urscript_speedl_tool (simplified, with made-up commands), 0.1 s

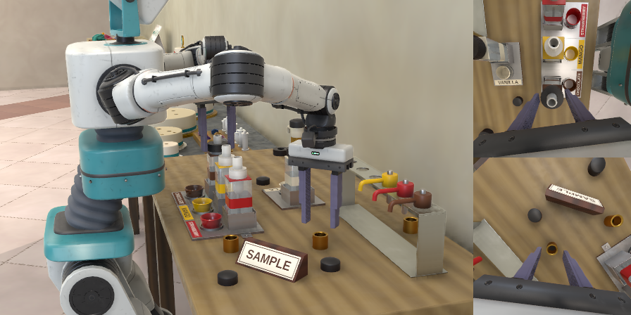R 166 480 1289, 0 100 0, -85 0 53, 56. L -62 399 1660, -1 100 0, -92 -1 -38, 65. Base. Camera 1364, -1 25 97, 100 3 0

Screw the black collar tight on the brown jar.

right: speedl(in_tool([0.000, 0.000, 0.000, 0.00, 0.00, 0.00]), a=5)
right: rq_move(144)
left: speedl(in_tool([0.000, 0.000, 0.000, 0.04, 0.00, -0.92]), a=5)
left: rq_move(125)
set_base([0.000, 0.000, 0.00])
